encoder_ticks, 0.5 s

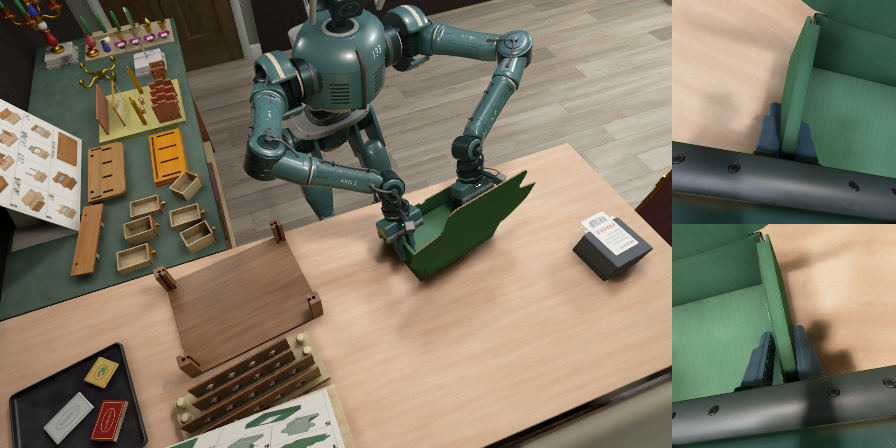R joints 101 29 -115 96 71 -58 73, 560 -114 35, 45 3 -89, 4 -100 -2, 22. L joints 102 29 -118 98 67 -59 81, 558 125 26, 47 2 -88, 4 -100 0, 9. Torso joints 321. Base. Camera 973 -509 968, -52 24 -82, 49 87 -5
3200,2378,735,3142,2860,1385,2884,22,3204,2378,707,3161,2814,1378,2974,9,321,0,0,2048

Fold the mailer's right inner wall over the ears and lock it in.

3205,2382,731,3142,2846,1378,2889,7,3191,2377,698,3160,2793,1389,2984,0,320,0,0,2048
